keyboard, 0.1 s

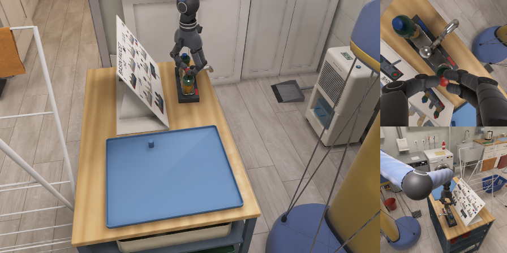R -7 709 1066, 0 100 0, 80 0 -60, 8, tips 0 -18 158, 15 9 160, -15 16 160. Camera 837, 0 69 73, 100 0 0

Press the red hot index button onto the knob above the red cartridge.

> x8
